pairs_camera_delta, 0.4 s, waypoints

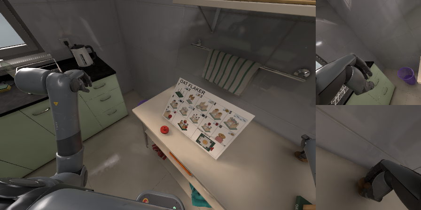R 798 273 596, 0 69 72, 92 -29 27, 22, tips 17 25 124, 25 61 125, 6 65 125, -13 40 66. L -344 -87 537, -5 40 92, 9 92 -39, 14, tips 16 -31 123, 25 -62 124, 6 -62 124, -13 -40 66. Base. Camera 649, 0 -68 -73

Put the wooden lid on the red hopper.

R: position x=+1 y=+2 z=+1 grip=-16 thumb thumb_x=+0 thumb_y=+9 thumb_z=+0 index index_x=-1 index_y=-8 index_z=+0 middle middle_x=+0 middle_y=-8 middle_z=+0 ring ring_x=+0 ring_y=+0 ring_z=+0 | L: position x=+1 y=+0 z=+0 grip=+1 thumb thumb_x=+0 thumb_y=+1 thumb_z=+0 index index_x=+0 index_y=+0 index_z=+0 middle middle_x=+0 middle_y=+0 middle_z=+0 ring ring_x=+0 ring_y=+0 ring_z=+0 | base forward=+0 left=+0 turn_left=+0.0
